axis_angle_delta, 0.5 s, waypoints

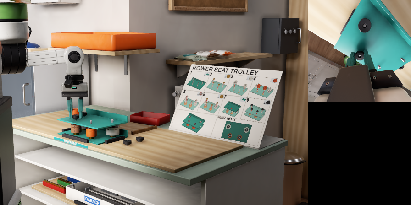R 675 -175 94, 0 0 -100, 0 -100 0, 27. Base. Camera -1092 -309 449, 98 -9 -17, -9 -100 0

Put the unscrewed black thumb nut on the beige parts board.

position: 0.0 0.0 0.4; rotation: -0.01 0.00 1.00 63.8; gripper: 1.5
